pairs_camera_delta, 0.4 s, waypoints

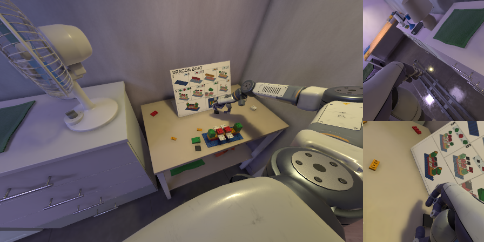R 250 -58 781, 0 67 74, -89 -33 30, 25, tips 16 19 106, 16 75 107, 6 43 74, -10 40 66, -21 39 59. L -344 22 86, -1 71 70, 100 -2 4, 96, tips 15 12 123, 21 -106 124, 4 -106 125, -13 -107 122, -28 -104 102. Base. Head -29 48. Camera 601, 0 -67 -74

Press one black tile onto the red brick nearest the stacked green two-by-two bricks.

R: position x=-3 y=-16 z=+53 rotation rx=+0.5 ry=-10.3 rz=-11.3 grip=+2 thumb thumb_x=+0 thumb_y=-1 thumb_z=+0 index index_x=+0 index_y=+1 index_z=+0 middle middle_x=+0 middle_y=+0 middle_z=+0 ring ring_x=+0 ring_y=+0 ring_z=+0 little little_x=+0 little_y=+0 little_z=+0 | L: position x=+0 y=+0 z=+0 | head pan=+0.1 tilt=+0.0
